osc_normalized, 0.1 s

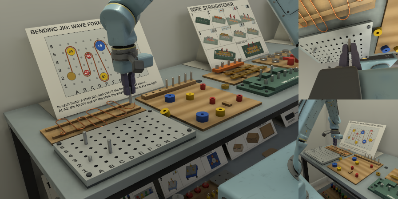R 496 222 106, -1 -1 -100, 3 -100 1, 7. Camera -156 589 368, 78 -51 -37, -57 -82 -6

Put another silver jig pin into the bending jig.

[-0.077, 0.119, -0.001, 0.000, 0.000, 0.000, 1.00]
